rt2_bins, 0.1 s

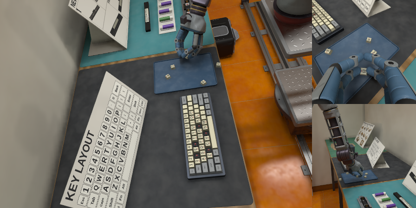R 745 149 55, 44 51 -74, 76 -65 0, 0, tips 18 -7 146, 18 6 146, -18 12 146, -18 -15 147. Base. Camera 736 840 731, 16 -57 -81, -98 3 -21

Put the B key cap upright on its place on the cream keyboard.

0 128 128 128 128 128 128 255 128 128 128 128 128 128 128 128 128 128 128 128 128 128 128
